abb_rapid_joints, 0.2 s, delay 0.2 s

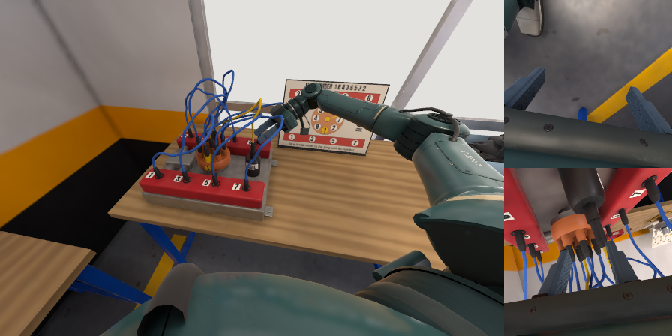R joints 81 51 -81 68 139 -73 -70, 564 -220 1008, 6 83 -55, -98 16 13, 48. L joints 3 45 -96 60 -1 -14 94, 54 376 424, -1 -2 -100, 1 100 -2, 110. Torso joints 386. Base. Head -20 43. Camera 109 -27 1319, 69 -25 -68, -34 -94 0
T_ROB_R: MoveAbsJ [80.8,51.4,-81.4,68.1,139.1,-72.6,-70.4], vmax, fine, tool0;
T_ROB_R: g_MoveTo 47.5;
T_ROB_L: MoveAbsJ [3.4,45.2,-95.5,59.8,-0.8,-13.6,94.1], vmax, fine, tool0;
T_ROB_L: g_MoveTo 110.0;
Set_torso [385.7];
Set_base [0.0,0.0,0.0];
Set_head [-20.0,43.0];

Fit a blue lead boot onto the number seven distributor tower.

T_ROB_R: MoveAbsJ [81.0,53.8,-81.2,70.9,137.8,-69.1,-69.1], vmax, fine, tool0;
T_ROB_R: g_MoveTo 34.3;
T_ROB_L: MoveAbsJ [3.2,45.2,-95.2,60.0,-1.1,-13.8,94.2], vmax, fine, tool0;
Set_base [0.0,-0.1,0.0];
